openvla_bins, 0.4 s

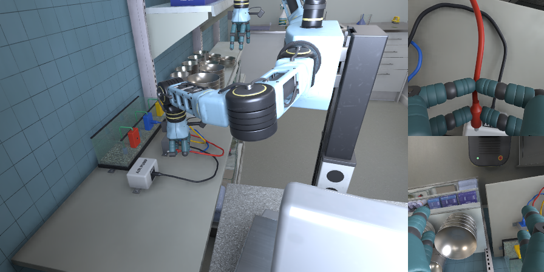R 151 -386 1061, 5 86 51, -36 49 -79, 112, tips 19 -66 131, 19 66 131, -19 66 131, -19 -66 131. L -71 62 830, 8 86 51, -3 51 -86, 0, tips 19 6 108, 19 -8 108, -19 -11 107, -19 11 107. Base. Camera 1465, -5 -86 -51

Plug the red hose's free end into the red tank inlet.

128 128 128 128 128 128 255 128 128 128 128 128 128 128 128 128 128 128 128 76 107 159 130 149 141 0 128 128 128 128 128 128 128 128 128 128 128 128 128 128 128
